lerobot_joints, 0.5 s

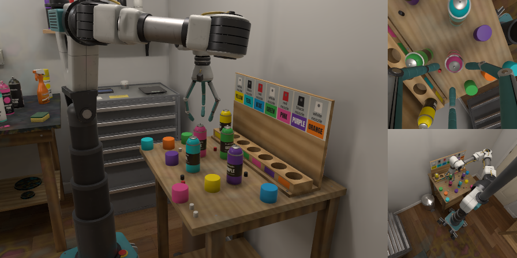R joints 84 60 -94 139 80 -86 -29, 406 -196 1013, 1 0 -100, -31 95 0, 64, tips 0 -38 199, 34 19 200, -33 19 199. Torso joints 471. Base. Camera -273 -1121 1364, 54 78 -33, 82 -57 1
{"j1.pos": 83.6, "j2.pos": 60.3, "j3.pos": -93.9, "j4.pos": 138.9, "j5.pos": 80.1, "j6.pos": -86.1, "j7.pos": -29.1, "grip.pos": 36, "thumb_x.pos": 0.0, "thumb_y.pos": -38.0, "thumb_z.pos": 199.3, "index_x.pos": 33.7, "index_y.pos": 19.2, "index_z.pos": 199.9, "middle_x.pos": -32.9, "middle_y.pos": 19.2, "middle_z.pos": 199.5, "t1.pos": 471.2, "forward.pos": 0.0, "left.pos": 0.0, "turn_left.pos": 0.0}

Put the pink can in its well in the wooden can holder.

{"j1.pos": 82.5, "j2.pos": 61.4, "j3.pos": -94.6, "j4.pos": 140.3, "j5.pos": 78.8, "j6.pos": -85.8, "j7.pos": -28.7, "grip.pos": 37, "thumb_x.pos": 0.0, "thumb_y.pos": -37.7, "thumb_z.pos": 200.0, "index_x.pos": 33.6, "index_y.pos": 19.1, "index_z.pos": 199.9, "middle_x.pos": -33.0, "middle_y.pos": 20.1, "middle_z.pos": 199.4, "t1.pos": 471.2, "forward.pos": -0.1, "left.pos": 0.0, "turn_left.pos": 0.0}
